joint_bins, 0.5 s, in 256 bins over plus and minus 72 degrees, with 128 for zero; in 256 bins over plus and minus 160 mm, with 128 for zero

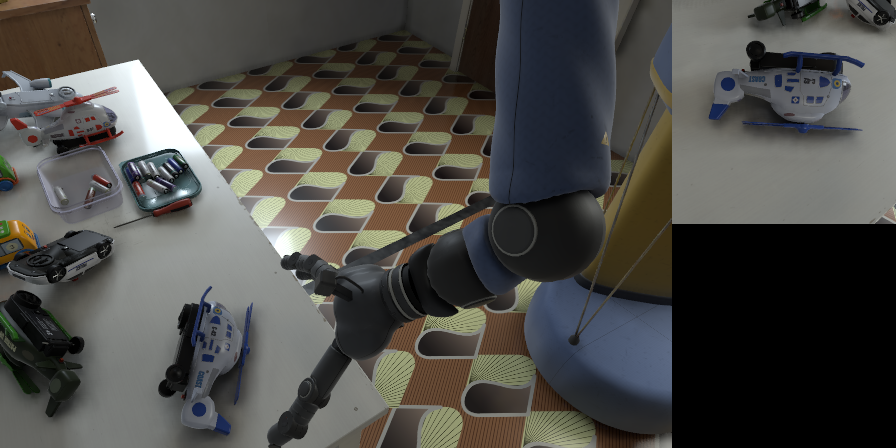R joints -46 132 5 99 -63 -21 -64, 682 -853 840, 9 -73 -68, -98 -19 8, 152, tips 0 -115 160, 15 115 162, -15 114 163. Torso joints 562. Camera 982 -727 1378, -69 -14 -71, -22 98 2

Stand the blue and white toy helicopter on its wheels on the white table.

123 121 125 114 143 126 109 255 128 131 131 128 125 130 128 125 130 129
